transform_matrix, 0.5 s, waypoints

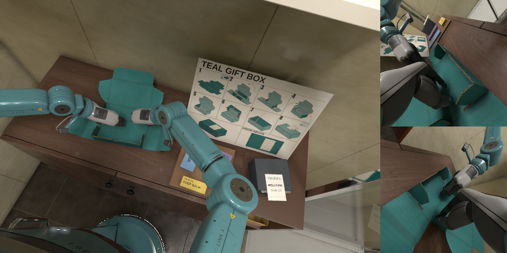R 542 0 46, 35 5 -94, -13 99 0, 0, tips 15 40 124, 17 51 126, 6 44 64. L 507 119 17, 27 5 -96, -15 99 1, 13, tips 15 -27 124, 15 -67 125, 7 -43 74. Base. Camera 210 -199 797, 43 5 -90, 28 -96 8
right matrix: -0.929 -0.132 0.347 0.542 -0.123 0.991 0.050 0.000 -0.350 0.004 -0.937 0.046; gripper: 0.000; thumb: 0.015 0.040 0.124; index: 0.017 0.051 0.126; middle: 0.006 0.044 0.064
left matrix: -0.952 -0.147 0.270 0.507 -0.139 0.989 0.047 0.119 -0.274 0.007 -0.962 0.017; gripper: 0.013; thumb: 0.015 -0.027 0.124; index: 0.015 -0.067 0.125; middle: 0.007 -0.043 0.074
base: 0.000 0.000 0.000

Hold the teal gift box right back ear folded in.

right matrix: -0.931 -0.133 0.341 0.517 -0.126 0.991 0.042 -0.003 -0.343 -0.004 -0.939 0.019; thumb: 0.018 0.059 0.116; index: 0.020 0.033 0.117; middle: 0.006 0.045 0.064
left matrix: -0.955 -0.148 0.257 0.506 -0.135 0.989 0.065 0.122 -0.263 0.027 -0.964 0.004; gripper: 0.018; thumb: 0.016 -0.027 0.125; index: 0.015 -0.076 0.128; middle: 0.007 -0.043 0.075
